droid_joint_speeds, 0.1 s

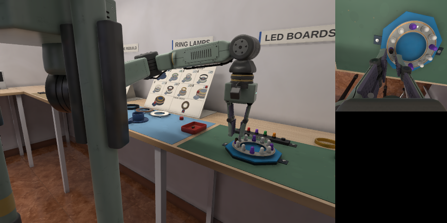R joints -4 97 79 115 78 97 81, 479 -351 893, 0 0 -100, -23 -97 0, 17. Torso joints 618. Base. Camera -129 -317 1096, 92 30 -25, 31 -95 0

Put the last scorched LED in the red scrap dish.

[-0.02, -0.04, 0.01, 0.00, 0.03, 0.00, 0.27, 0.86, 0.000, 0.000, 0.000, 0.00]
